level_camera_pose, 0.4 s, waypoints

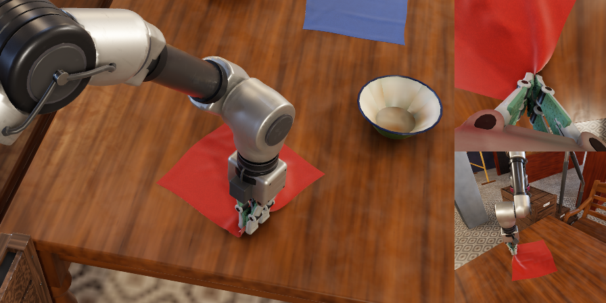R 54 1011 753, 0 100 1, 75 1 -66, 2. Camera 1789, 1 75 66, 100 -1 0
R514753438500600501575501434002

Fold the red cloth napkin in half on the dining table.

R510744441500600501575500434004
